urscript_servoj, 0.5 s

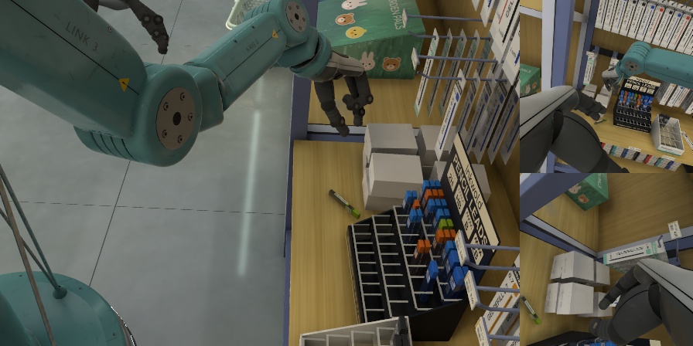R joints 38 1 -24 61 -26 -59 22, 617 -207 623, 1 -42 -91, 100 3 -1, 8, tips 15 30 124, 15 63 125, 6 44 75. L joints 8 30 -26 111 70 -47 15, 381 48 735, -30 -77 -57, -94 35 3, 96, tips 15 12 123, 21 -106 124, 4 -106 125. Torso joints 220. Camera 72 -603 1182, 47 52 -71, 75 -66 0
servoj([0.6673, 0.0102, -0.4125, 1.0611, -0.4514, -1.0223, 0.3825]) # right
rq_move(234) # right
set_thumb([0.015, 0.030, 0.124]) # right
set_index([0.015, 0.063, 0.125]) # right
set_middle([0.006, 0.044, 0.075]) # right
servoj([0.1388, 0.5203, -0.4514, 1.9389, 1.2261, -0.8161, 0.2581]) # left
rq_move(0) # left
set_thumb([0.015, 0.012, 0.123]) # left
set_index([0.021, -0.106, 0.124]) # left
set_middle([0.004, -0.106, 0.125]) # left
set_torso([0.220])

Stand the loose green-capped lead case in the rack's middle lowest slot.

servoj([0.6419, -0.0048, -0.3663, 1.1245, -0.4852, -1.0255, 0.3474]) # right
rq_move(233) # right
set_thumb([0.015, 0.031, 0.125]) # right
servoj([0.1521, 0.5579, -0.4801, 1.9688, 1.2218, -0.7772, 0.2844]) # left
set_torso([0.192])
